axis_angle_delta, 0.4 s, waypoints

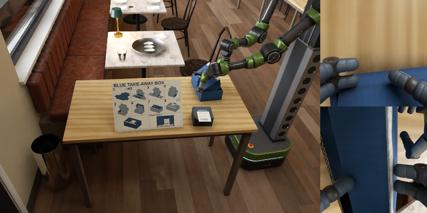R 563 -4 137, 55 -1 -83, 83 -1 55, 48, tips 0 -33 130, 12 32 131, -12 32 130. L 693 57 77, 35 -10 -93, -19 -98 4, 36, tips 0 27 130, 12 -26 131, -12 -26 131. Base. Camera 1271 1470 1173, -17 -74 -65, -98 20 3

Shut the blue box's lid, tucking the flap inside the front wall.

right position: -0.2 0.0 -2.8; rotation: 0.13 0.99 -0.01 0.4; gripper: 4.8; thumb: 0.0 -0.1 0.0; index: 0.0 0.0 0.0; middle: 0.0 0.0 0.0
left position: 0.0 0.0 0.0; rotation: -0.95 0.30 0.02 0.1; gripper: 3.6; thumb: 0.0 0.0 0.0; index: 0.0 0.0 0.0; middle: 0.0 0.0 0.0
base: 0.0 0.0 0.0
